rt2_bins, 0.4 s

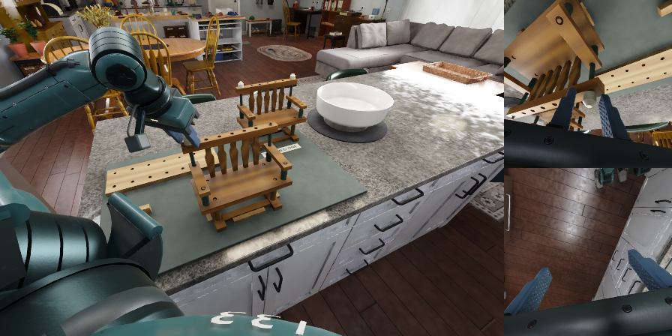R 337 -333 407, 0 0 -100, 0 100 0, 110. L 339 403 237, 45 12 -89, -26 96 0, 33. Base. Head 36 41. Camera 98 49 501, 61 44 -65, 59 -81 0

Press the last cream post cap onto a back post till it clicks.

0 128 128 128 128 128 128 0 139 125 148 127 124 111 177 128 128 128 128 128
